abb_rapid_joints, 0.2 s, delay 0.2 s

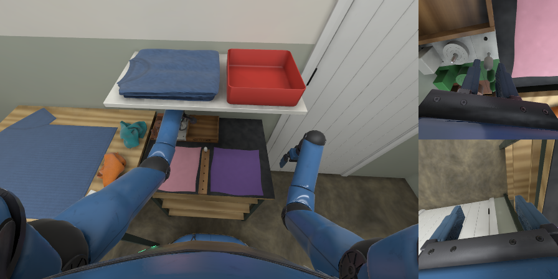R joints 23 19 84 0 -103 -23, 516 -396 23, 0 0 -100, 0 100 0, 94. L joints -4 38 61 -11 -96 71, 668 213 77, 7 18 -98, -93 37 0, 30. Torso joints 619. Head 3 54. Camera 103 4 794, 58 3 -81, 5 -100 0
T_ROB_R: MoveAbsJ [22.5,19.2,83.6,0.0,-102.8,-22.5], vmax, fine, tool0;
T_ROB_R: g_MoveTo 94.0;
T_ROB_L: MoveAbsJ [-4.3,38.2,61.3,-10.9,-95.9,71.3], vmax, fine, tool0;
T_ROB_L: g_MoveTo 30.1;
Set_torso [618.6];
Set_head [2.9,54.4];

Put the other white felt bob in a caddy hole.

T_ROB_L: MoveAbsJ [-5.7,35.7,68.8,-11.4,-100.9,70.3], vmax, fine, tool0;
Set_head [3.1,54.4];
